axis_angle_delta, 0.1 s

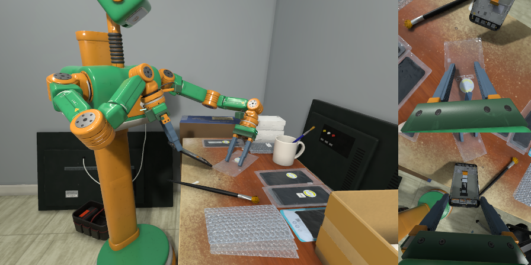R 293 34 117, 25 29 -92, 89 -44 11, 73. L 399 230 16, 3 -60 -80, -100 -3 -1, 44. Camera 743 -364 375, -62 71 -35, 75 66 2

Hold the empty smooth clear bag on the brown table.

right position: -0.3 -0.8 0.9; rotation: -0.52 -0.10 -0.85 8.9; gripper: 6.4
left position: -0.6 -0.1 -0.4; rotation: 0.10 0.04 -0.99 10.1; gripper: 4.4
